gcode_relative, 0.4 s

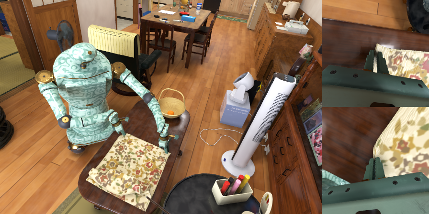R 476 190 489, 8 37 -93, 99 -9 5, 4. L 751 427 491, 23 15 -96, 64 -77 3, 10. Camera 1501 -81 1598, -69 38 -62, 42 90 9

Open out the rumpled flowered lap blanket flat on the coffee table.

T1 G91 G1 X-0.4 Y0.2 Z5.1 A0.0 B0.0 C0.0 S0.0
T2 G91 G1 X-0.1 Y0.4 Z5.1 A-0.4 B-0.1 C-0.1 S4.0
